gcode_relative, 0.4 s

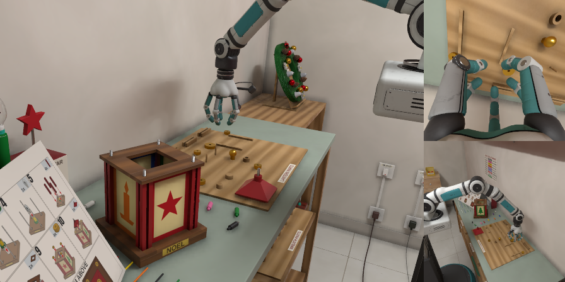R 665 -226 104, -1 1 -100, 61 80 0, 52, tips 0 -34 147, 32 -10 146, 20 28 147, -20 28 147, -32 -11 147. Base. Camera 155 1086 526, 36 -87 -34, -91 -40 6

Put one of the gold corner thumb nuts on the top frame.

G91 G1 X20.7 Y-94.9 Z-22.8 A0.0 B-0.3 C11.2 S52.7
